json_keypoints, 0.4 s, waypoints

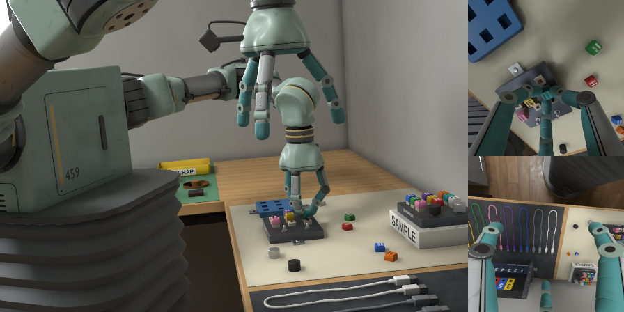R 452 -18 286, 0 0 -100, 0 100 0, 142, tips 0 -82 147, 71 41 147, -71 41 147. L 378 357 43, 0 0 -100, 90 43 0, 16, tips 0 16 146, 14 -8 147, -14 -8 147. Base. Camera 662 -716 374, -37 91 -18, 93 36 -9
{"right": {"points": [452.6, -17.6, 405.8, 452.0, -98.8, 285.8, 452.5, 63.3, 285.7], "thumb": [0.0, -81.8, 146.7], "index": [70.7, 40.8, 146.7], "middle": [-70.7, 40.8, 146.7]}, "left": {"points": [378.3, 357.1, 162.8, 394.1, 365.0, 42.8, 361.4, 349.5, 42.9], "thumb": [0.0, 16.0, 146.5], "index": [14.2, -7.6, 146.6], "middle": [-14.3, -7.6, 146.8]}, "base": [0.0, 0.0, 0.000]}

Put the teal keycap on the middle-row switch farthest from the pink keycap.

{"right": {"points": [452.2, -17.9, 405.9, 451.8, -98.9, 285.8, 452.3, 63.2, 285.9]}, "left": {"points": [378.2, 358.2, 173.9, 398.4, 367.7, 53.9, 357.4, 348.4, 54.0], "thumb": [0.0, 21.2, 146.4], "index": [17.8, -9.8, 146.7], "middle": [-18.0, -9.8, 147.0]}, "base": [-0.1, -0.2, -0.001]}
